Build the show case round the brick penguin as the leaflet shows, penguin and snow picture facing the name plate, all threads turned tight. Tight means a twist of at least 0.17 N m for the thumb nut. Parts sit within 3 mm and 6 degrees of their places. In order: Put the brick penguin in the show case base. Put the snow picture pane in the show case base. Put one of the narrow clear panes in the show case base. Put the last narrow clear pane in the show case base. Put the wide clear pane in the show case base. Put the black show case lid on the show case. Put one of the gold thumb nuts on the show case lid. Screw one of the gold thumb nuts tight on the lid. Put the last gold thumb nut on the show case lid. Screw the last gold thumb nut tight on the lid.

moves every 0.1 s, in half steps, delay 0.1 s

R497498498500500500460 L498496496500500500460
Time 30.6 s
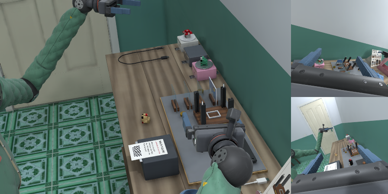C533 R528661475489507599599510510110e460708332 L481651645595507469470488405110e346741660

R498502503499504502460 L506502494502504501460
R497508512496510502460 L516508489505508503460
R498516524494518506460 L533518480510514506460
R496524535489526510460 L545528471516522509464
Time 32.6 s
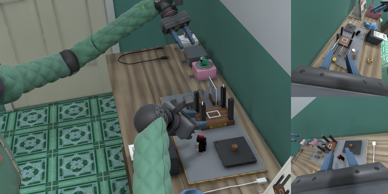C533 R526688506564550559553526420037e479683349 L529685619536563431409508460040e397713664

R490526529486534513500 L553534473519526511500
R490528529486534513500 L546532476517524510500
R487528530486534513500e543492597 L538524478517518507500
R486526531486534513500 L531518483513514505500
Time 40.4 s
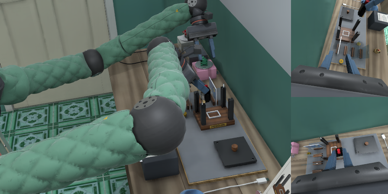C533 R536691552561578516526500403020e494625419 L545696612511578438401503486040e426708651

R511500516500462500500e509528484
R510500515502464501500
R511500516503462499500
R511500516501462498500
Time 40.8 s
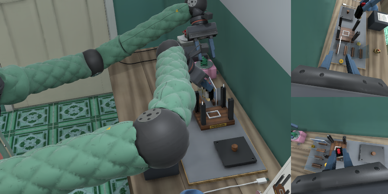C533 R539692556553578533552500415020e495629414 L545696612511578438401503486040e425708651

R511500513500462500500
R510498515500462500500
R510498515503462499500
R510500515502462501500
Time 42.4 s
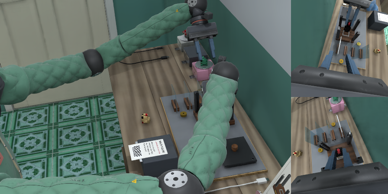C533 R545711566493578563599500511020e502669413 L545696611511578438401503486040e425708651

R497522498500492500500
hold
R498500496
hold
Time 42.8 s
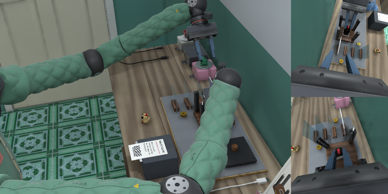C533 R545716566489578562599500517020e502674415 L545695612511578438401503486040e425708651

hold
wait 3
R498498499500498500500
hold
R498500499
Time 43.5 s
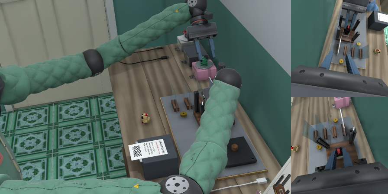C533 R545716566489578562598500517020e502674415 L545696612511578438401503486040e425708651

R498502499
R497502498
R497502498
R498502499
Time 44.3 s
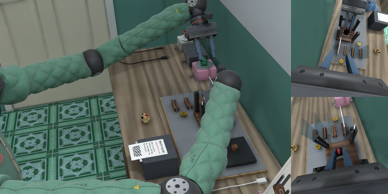C533 R545718567488577562598501518020e502676415 L545695612511578438401503486040e425708651

R499498497500500500513
hold
hold
hold
hold
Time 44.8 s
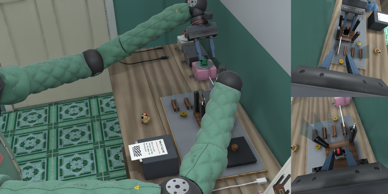C533 R545719566488577562598501518033e502676415 L545696611511578438401503486040e425708651

hold
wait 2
R500484488 L501506491500500500484
R502468473 L504516481501500503500
R506456450500504500500 L507528472
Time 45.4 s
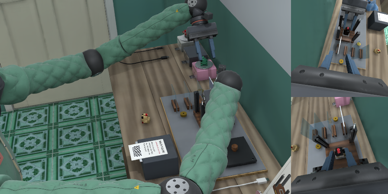C533 R545717566488578562598501518033e502675414 L545696611511578438401503486040e425708651

R509452429500508500507 L508536467501500503500
R510466411500512500500e492484430 L506536469
R509480397500516500500 L504530473
R509490394500518500500 L501520482
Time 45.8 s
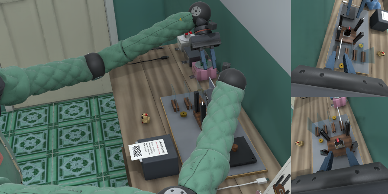C533 R547709551492578563599500512040e500670400 L547704605509578438401501486024e427712648

R511492395500520500500 L500512488499500502500
R510492397500520500500 L500504493
R511492395500520500500e473496419
R510490399498518499500e472492428
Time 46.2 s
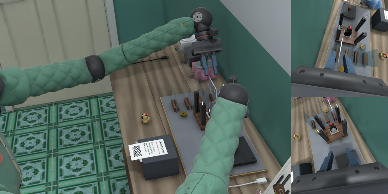C533 R549708532501577563600500499040e494668379 L547708602509578438401500486024e427714648

R508490407498516499500e470496432
R508494419500514500500e476504446
R505494436500512500500
R503496455500508500500
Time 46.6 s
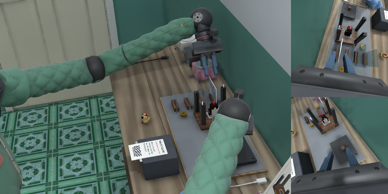C533 R551706509510578562599499484040e487665362 L547708602509578438401500486024e427714648

R500496472500506500500
R500496484
hold
hold
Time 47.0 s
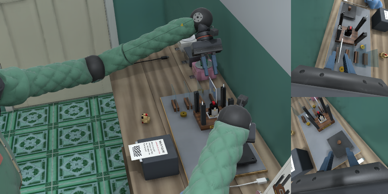C533 R552706502513578562598500479040e484665356 L548708602509578438401500486024e427714648

hold
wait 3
L499508490
L500522479
L503530471
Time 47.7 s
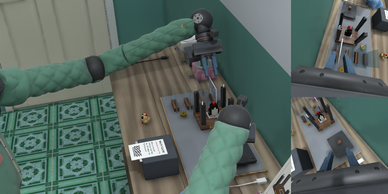C533 R551706502513578562598500479040e484665356 L548710601509578438401500486024e427714647

L502532469
L501524475
L499518481
L499506490
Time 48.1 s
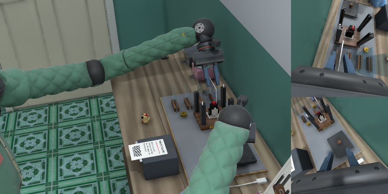C533 R552706502513578562598500479040e484665356 L548716596509578438401500486024e426718646

hold
hold
L498496499500498500476
hold
hold
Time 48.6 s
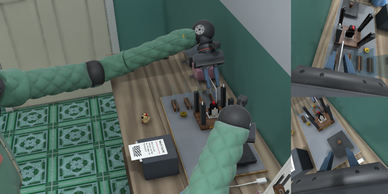C533 R551706502513578562598500479040e484665356 L548717595509578438401500486024e426719646

hold
hold
hold
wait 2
L499478497
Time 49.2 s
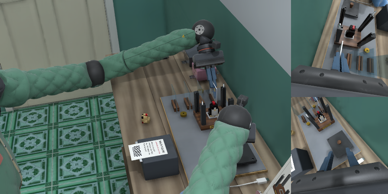C533 R552706502513578562598500479040e484665356 L548717595509578438401500485002e426719646

L499456497
L497426498
L497408498
L498400492501494498500
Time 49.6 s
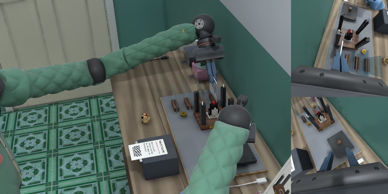C533 R552706502513578562598500479040e484665356 L548709595509578438401499485002e428715646

L496406486500484500500
L497432482500474500500e512488495
L496458479500466500500
L496476475500462500500
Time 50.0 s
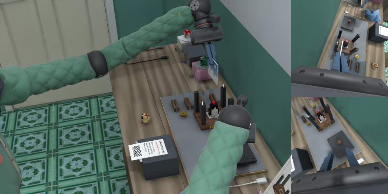C533 R551706502513578562598500479040e484665356 L548690593516578440403500474002e431708647

L495482476498462499500
L497488477498464499500
L496490479500462500500
L496492479501462498500
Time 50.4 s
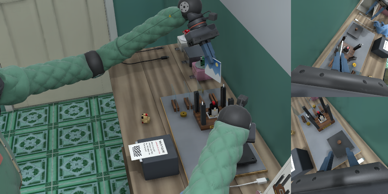C533 R551706502513578562598500479040e484665356 L548687588532578446415500448002e427709649

L496496479501464498500
L495498481500464500500
L495498481500464500500
L494496483500464500500
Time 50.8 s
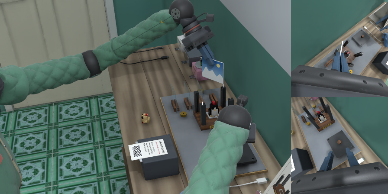C533 R551706502513578562598500479040e484665356 L547687584546578458433500426002e424710651

L494496483500464500500
L493496480500462500500
L493496480500462500500e518510485
L494496483501462498500
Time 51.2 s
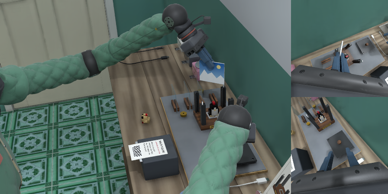C533 R551706502513578562598500479040e484665356 L546687581556578472456500410002e424709651

L493498484500464500500
L493498484500464500500
L493498484500462500500
L494498487500464500500
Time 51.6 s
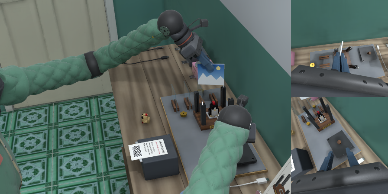C533 R552706502513578562598500479040e484665356 L545687578562578489483500401002e427710649

L494500490500464500500
L495502497503468499500
L496502500502474501500
L497506501500484500500
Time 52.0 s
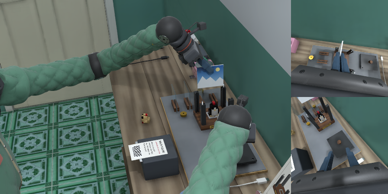C533 R552706502513578562598500479040e484665356 L544688576563578506509500400002e431710646

L497508501500492500500
L497504501
L498498499
hold
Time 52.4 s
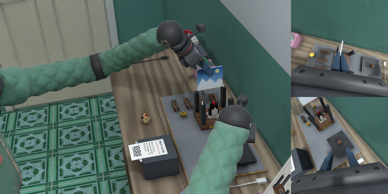C533 R552706502513578562598500479040e484665356 L544690576562578511517500401002e432711645

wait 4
L497498501
L496502502500498500500
L497504501
L498508499500500500500
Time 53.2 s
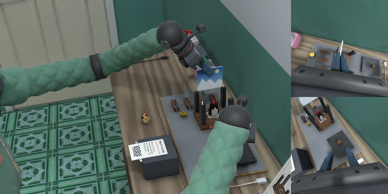C533 R552706502513578562598500479040e484665356 L544690577562578511518500402002e432711645

L498518499
L497528498
L497542498
L498556499
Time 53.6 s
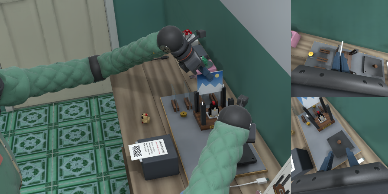C533 R552706502513578562598500479040e484665356 L544696577562578511517500402002e430713646

L498558499
L498554499
L498540499
L498528499
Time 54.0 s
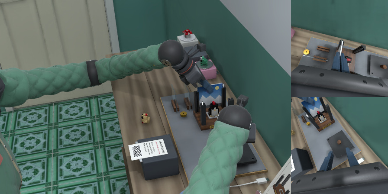C533 R552706502513578562598500479040e484665356 L544709577562578511517500402002e426718646

L498514499
L498506499
L498500499
hold
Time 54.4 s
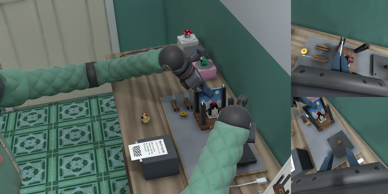C533 R552706502513578562598500479040e484665356 L544712577562578511517500402002e424720647

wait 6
L497498501500500500522
hold
hold
hold
L498496499
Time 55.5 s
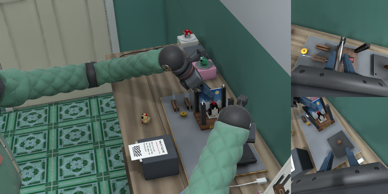C533 R552706502513578562598500479040e484665356 L544712577562578511517500402024e424721647

hold
hold
hold
L498488496501506503500
L498480496502514504500
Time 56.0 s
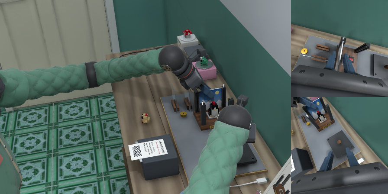C533 R552706502513578562598500479040e484665356 L544712577562578511517500402024e424721647

L497468498503522506500
L496462500502530508500
L494466506502536508500
L494476510501538505500
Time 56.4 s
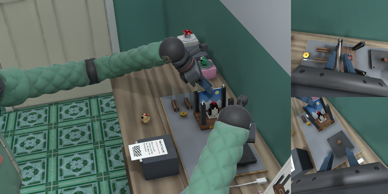C533 R552706502513578562598500479040e484665356 L544707577559581503501502400024e424716648

L494482518499538502500
L491490523497538501500
L490494524497540501500
L492496525498538499500
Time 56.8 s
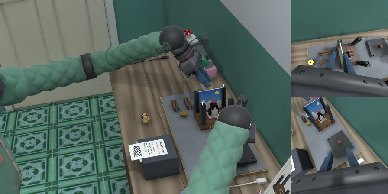C533 R552706502513578562598500479040e484665356 L543704581555582486473502404024e419713653

L491496523498538499500
L491496523498538499500
L490496524498538499500
L489494523497538498500
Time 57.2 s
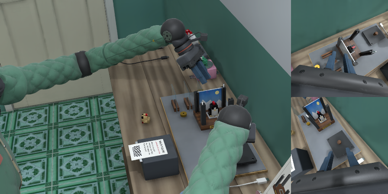C533 R552706502513578562598500479040e484665356 L541704586549582470446501416024e414712657

L489494523497538498500
L490496524498538499500
L490496524498538499500
L488496525498540499500
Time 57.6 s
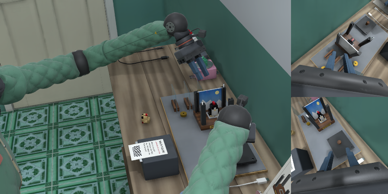C533 R551706502513578562598500479040e484665356 L539703592539581455424500435024e411712658

L486496524498538499500
L489498523498538499500
L490500522498538499500
L489502519500534500500
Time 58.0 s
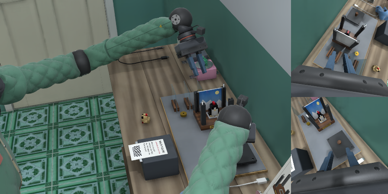C533 R551706502513578562598500479040e484665356 L537703598525579444408500460024e412711658

L489506515500528500500
L491510507500524500500
L497512498500516500500
L500512493500508500500
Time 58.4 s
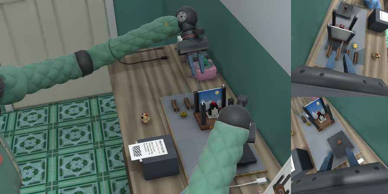C533 R552706502513578562598500479040e484665356 L535705602511579440402500482024e414711656

L498508492
hold
hold
hold
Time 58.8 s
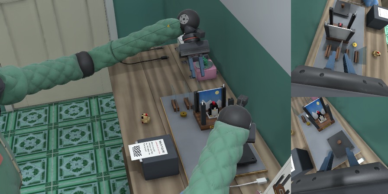C533 R552706502513578562598500479040e484665356 L535708601509579439401500485024e415712656

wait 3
L500508488
L501522478
L503530471
L503532471e517528480
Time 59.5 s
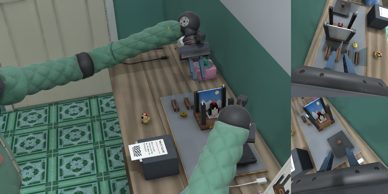C533 R551706502513578562598500479040e484665356 L536710598509579439401500485024e415714655

L502526473499500502500
L500518479
L499506490
hold
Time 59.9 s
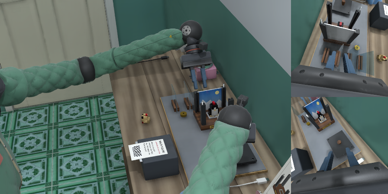C533 R552706502513578562598500479040e484665356 L536717593508579439401499485024e416718653

hold
L499496497501500498476
hold
L498498499500500500500
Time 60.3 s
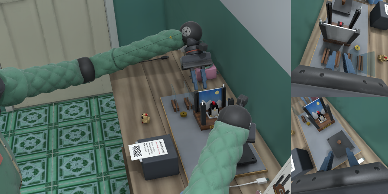C533 R551706502513578562598500479040e484665356 L536717593509579439401500485011e416718653

hold
hold
hold
L498478499
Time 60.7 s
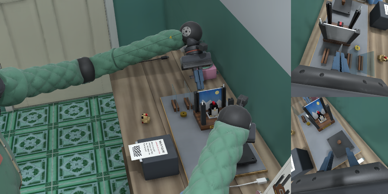C533 R551706502513578562598500479040e484665356 L536717593509579439401500485002e416718653

L498456499
L498424496
L500402493
L510394483
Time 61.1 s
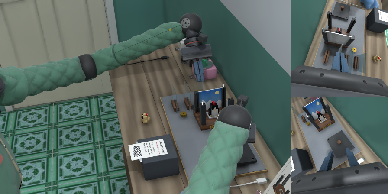C533 R552706502513578562598500479040e484665356 L536706593509579439401500485002e418715653

L525398466
L544424445500498500500
L559446428
L565460417500498500500
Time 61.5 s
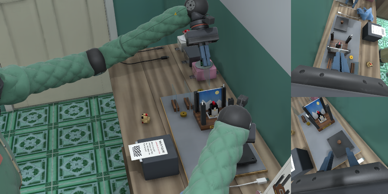C533 R552706502513578562598500479040e484665356 L543688585509579439401499485002e430706648

L562470418501496498500
L550494434
L533516455
L515526479
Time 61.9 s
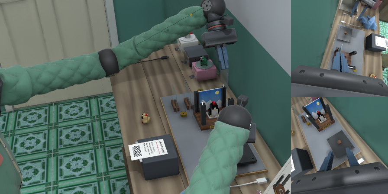C533 R552706502513578562598500479040e484665356 L556685569510579440401499483002e444702637

L504524493
L497512501
hold
hold
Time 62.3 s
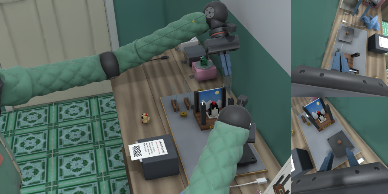C533 R552706502513578562598500479040e484665356 L557689568511579439401500483002e445705635

hold
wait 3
L498500499
L498502499
L498506499
